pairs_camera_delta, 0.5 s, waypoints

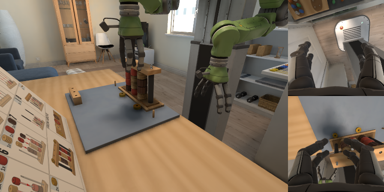R -43 -106 522, 0 90 44, -36 -41 84, 39, tips 19 -28 146, 18 28 146, -18 28 146, -18 -28 146. L 274 21 625, 0 90 43, -28 -41 87, 126, tips 18 74 147, 18 -74 147, -18 -74 147, -18 74 147. Base. Camera 1095, 0 -90 -43

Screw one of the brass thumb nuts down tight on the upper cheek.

R: position x=-1 y=+115 z=+49 rotation rx=-0.6 ry=-4.1 rz=-2.0 grip=+1 thumb thumb_x=+0 thumb_y=+0 thumb_z=+0 index index_x=+0 index_y=+1 index_z=+0 middle middle_x=+0 middle_y=+1 middle_z=+0 ring ring_x=+0 ring_y=+0 ring_z=+0 | L: position x=+0 y=+0 z=+0 | base forward=+0 left=+0 turn_left=+0.0
